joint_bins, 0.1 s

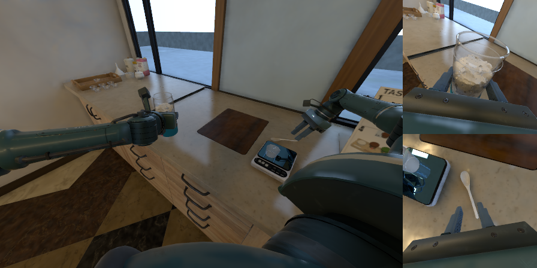R joints 53 90 -66 48 124 -85 -100, 324 -682 46, 25 36 -90, 81 -59 0, 35. L joints 96 7 -101 95 23 -55 89, 564 -142 185, 81 -47 -35, -50 -87 0, 67. Torso joints 356. Base. Camera 105 -42 446, 69 -38 -62, -48 -88 0

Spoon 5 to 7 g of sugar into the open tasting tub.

128 124 129 123 126 126 124 80 128 128 128 128 128 128 128 132 128 128 128 128
